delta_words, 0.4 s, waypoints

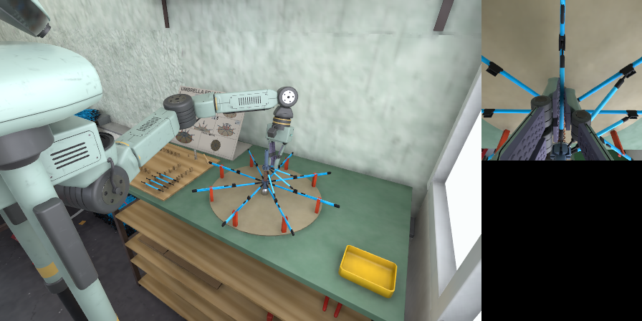R 120 465 783, -14 96 -23, 85 0 -53, 3. Base. Camera 562, 0 50 87, 100 1 0

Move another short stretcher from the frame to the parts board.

R right 5 up 22 away 7 close 3 B500500500
